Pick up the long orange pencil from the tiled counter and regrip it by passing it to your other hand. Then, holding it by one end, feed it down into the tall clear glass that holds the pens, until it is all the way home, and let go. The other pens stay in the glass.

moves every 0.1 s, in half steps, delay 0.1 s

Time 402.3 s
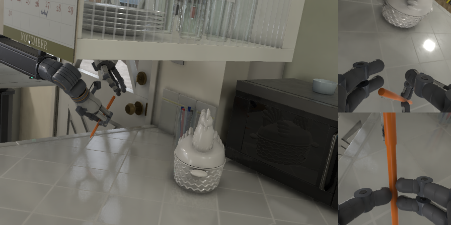C515 R456608586539568562586497449004t500488629i512509630m488509630e412563563 L466580597558568455469468411026t500522645i512479647m488479647e415541644

R509480509524532500500 L490498497483486487500
R510482507523530501500 L493498497485488489500
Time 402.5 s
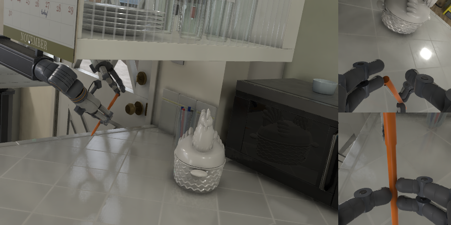C515 R457606586547563562579502439004t500488629i512509630m488509630e409564564 L466580597563563454472464411026t500522645i512479647m488479647e412544644

R509484506520526500500 L494498499486490490500
R505486504513518501500 L496498501490492493500
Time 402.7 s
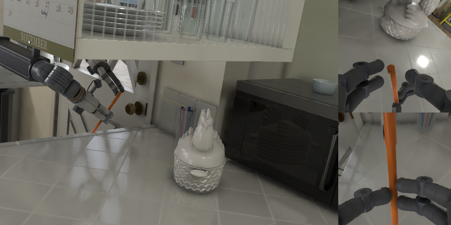C515 R459604587553558562572508431004t500488629i512509630m488509630e407565565 L465580596568558454474460412026t500522645i512479647m488479647e409546645

R501490504506510498500 L496498501
R500494503502504499500
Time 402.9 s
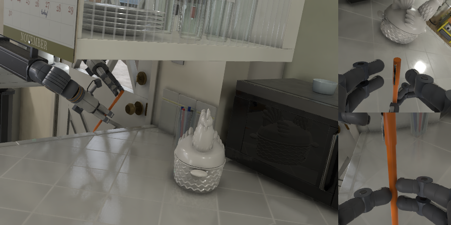C515 R459603587557555561566512426004t500488629i512509630m488509630e405566565 L465580596570554454476457413026t500522645i512479647m488479647e407548645

hold
hold
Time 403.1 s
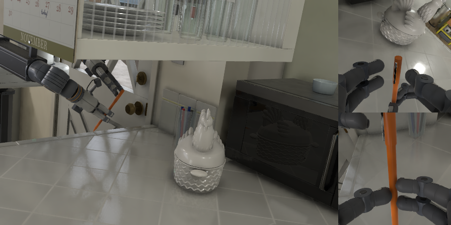C515 R460602587559554560565513425004t500488629i512509630m488509630e404566566 L465580596571553454476457413026t500522645i512479647m488479647e407548645

L502496499t500499500i500502500m500502500
L505498497t500496499i500504499m500504499
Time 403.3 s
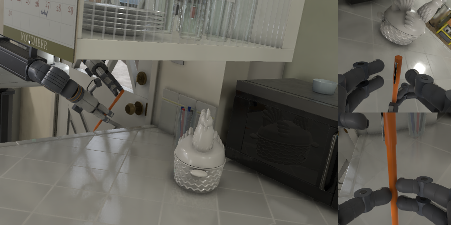C515 R460602587559554560565513425004t500488629i512509630m488509630e405566566 L465580596571553454476457413026t500522645i512479647m488479647e407548645

L510500493502500499500t500499500i500502500m500502500
L513500491t500496499i500504499m500504499
